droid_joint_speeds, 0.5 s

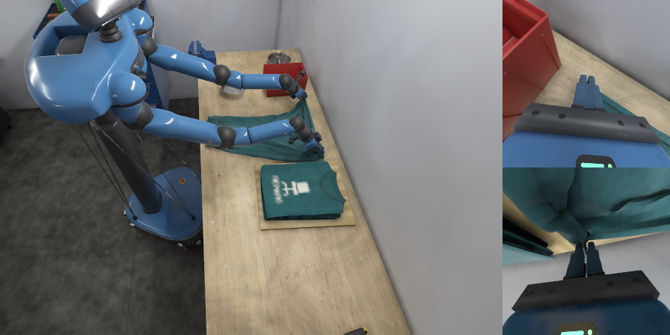R joints -3 54 46 -10 -60 14, 858 -210 930, 65 -11 -76, 17 99 -1, 10. L joints -9 62 29 -28 -54 -140, 875 176 943, 66 28 -70, 38 -92 -1, 2. Torso joints 600. Base. Camera 359 -1017 1991, 11 57 -81, 99 -15 3

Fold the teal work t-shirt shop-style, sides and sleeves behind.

[0.01, 0.01, 0.13, 0.03, -0.18, -0.03, 0.63, 0.00, 0.00, 0.01, 0.00, 0.00, 0.00, 1.00, 0.000, 0.000, 0.000, 0.000]
